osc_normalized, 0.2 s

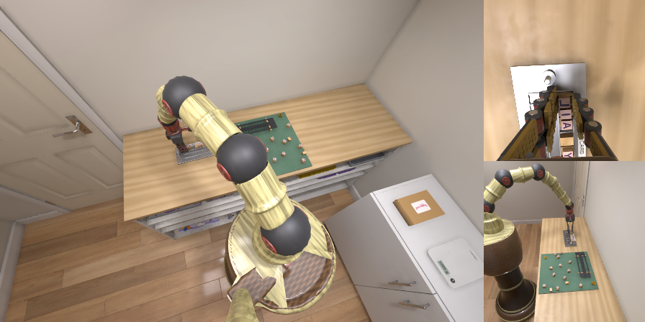R 724 28 45, 5 -3 -100, 93 -37 6, 21. Base. Camera 34 152 1015, 38 -30 -88, -62 -79 0

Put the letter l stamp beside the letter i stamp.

[0.004, -0.002, -0.008, 0.006, 0.033, 0.000, 0.75, 0.000, 0.000, 0.000]
